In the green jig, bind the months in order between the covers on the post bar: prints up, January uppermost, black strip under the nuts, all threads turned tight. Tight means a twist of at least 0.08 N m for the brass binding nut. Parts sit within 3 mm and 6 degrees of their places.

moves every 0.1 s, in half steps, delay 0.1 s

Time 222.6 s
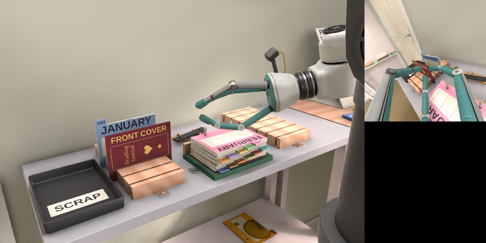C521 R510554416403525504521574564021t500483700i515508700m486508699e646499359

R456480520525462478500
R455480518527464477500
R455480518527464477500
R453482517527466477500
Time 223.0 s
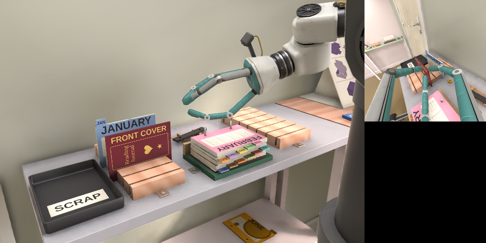C521 R503552418408537487514561578021t500483700i515508700m486508699e641496375

R453482517526466475500
R452484515526466475500
R451484513526466475500
R450484511526466475500
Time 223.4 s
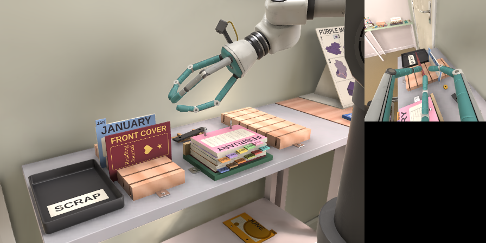C521 R496551421418552477505547588021t500483700i515508700m486508699e632494387

R451486509528466474500
R451488509528468474500
R450490507527468473500
R452492506527468473500
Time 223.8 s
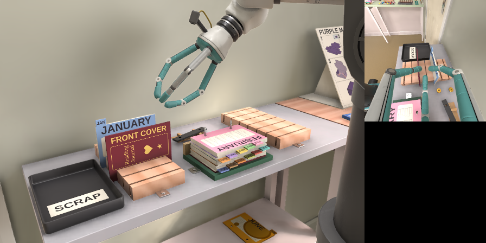C521 R489550423432567471493533594021t500483700i515508700m486508699e619493396

R451492504529468472500
R451494502529470472500
R452496500528470470500
R452498500528472470500
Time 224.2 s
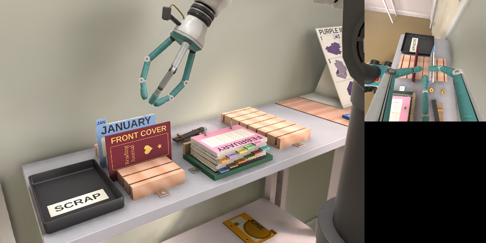C521 R482551424449582472479520596021t500483700i515508700m486508699e604491405

R452500500528472470500
R453502497528472470500
R454504494530474469500
R456506494529474467500
